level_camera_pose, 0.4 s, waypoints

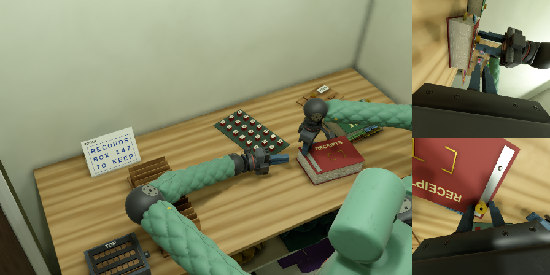R 397 1298 1263, 0 100 0, -56 0 -83, 33. L 302 1286 1201, 99 0 16, 0 -100 1, 7. Base. Camera 1388, 0 70 72, 100 1 0
R599824566500600500444500417033 L575821550599500516500400501007 B500500500

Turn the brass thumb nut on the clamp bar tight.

R599825566500600500440500420000 L575821550599500516500400501008
